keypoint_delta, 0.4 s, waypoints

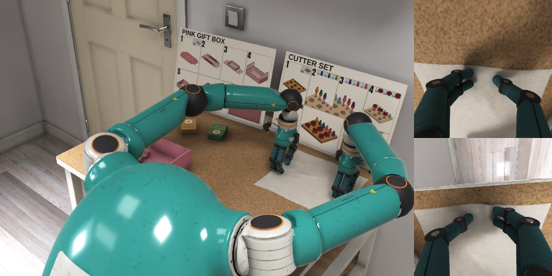R 416 879 1106, 1 100 0, -66 0 -75, 34, tips 0 -26 145, 12 25 147, -12 25 146. L 251 879 1251, 0 100 0, 66 0 75, 33, tips 0 26 146, 12 -25 146, -12 -25 146. Base. Camera 897, 0 53 85, 100 0 0

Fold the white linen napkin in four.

R500505499503500505497501498t500500500i500500500m500500500 L500506499503500507497501500t500500500i500498501m500498501 B500501500
